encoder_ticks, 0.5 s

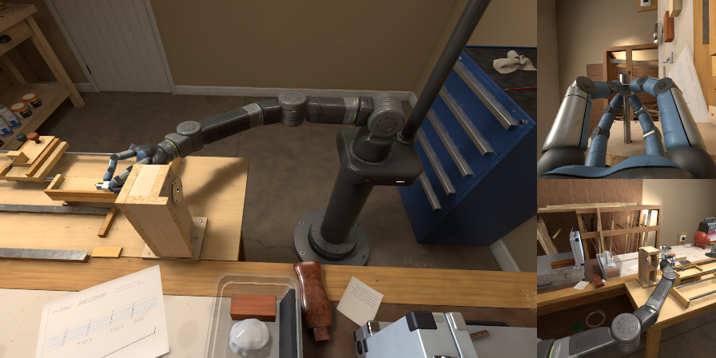R joints 99 90 95 47 0 20 138, 408 -774 1063, 84 -54 9, 46 61 -64, 18, tips 0 -19 144, 19 -1 145, 0 15 145, -16 0 146. Camera 794 -387 1560, -65 -2 -76, -3 100 1
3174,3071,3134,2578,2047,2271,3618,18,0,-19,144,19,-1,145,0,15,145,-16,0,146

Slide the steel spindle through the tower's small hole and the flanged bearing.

3185,3075,3138,2598,2046,2269,3609,3,0,-5,137,5,-7,137,-10,-2,135,3,5,135
